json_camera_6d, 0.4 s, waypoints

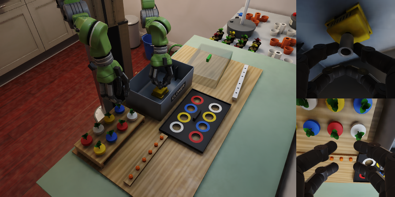R -109 -7 824, 22 76 62, 50 -63 60, 23, tips 18 -19 147, 18 20 147, -18 19 146, -18 -19 146. L 64 -67 1035, 6 91 41, 93 -20 31, 15, tips 18 16 146, 18 -15 146, -18 -6 143, -18 6 142. Base. Camera 774, -3 -71 -71
{"right": {"position": [-0.109, -0.007, 0.824], "rotation": [-0.840, -0.174, 0.514, 0.496, -0.630, 0.598], "gripper": 0.023, "thumb": [0.018, -0.019, 0.147], "index": [0.018, 0.020, 0.147], "middle": [-0.018, 0.019, 0.146], "ring": [-0.018, -0.019, 0.146]}, "left": {"position": [0.064, -0.067, 1.035], "rotation": [-0.363, -0.359, 0.860, 0.930, -0.200, 0.309], "gripper": 0.015, "thumb": [0.018, 0.016, 0.146], "index": [0.018, -0.015, 0.146], "middle": [-0.018, -0.006, 0.143], "ring": [-0.018, 0.006, 0.142]}, "base": [0.000, 0.000, 0.000]}

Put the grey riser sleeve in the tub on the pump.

{"right": {"position": [-0.109, -0.007, 0.824], "rotation": [-0.840, -0.174, 0.514, 0.496, -0.629, 0.598], "gripper": 0.024, "thumb": [0.018, -0.020, 0.147], "index": [0.018, 0.020, 0.146], "middle": [-0.018, 0.020, 0.146], "ring": [-0.018, -0.020, 0.146]}, "left": {"position": [0.064, -0.059, 1.044], "rotation": [-0.363, -0.358, 0.860, 0.930, -0.199, 0.310], "gripper": 0.001, "thumb": [0.018, 0.005, 0.142], "index": [0.018, -0.001, 0.140], "middle": [-0.018, 0.000, 0.140], "ring": [-0.018, 0.000, 0.140]}, "base": [0.000, 0.000, 0.000]}
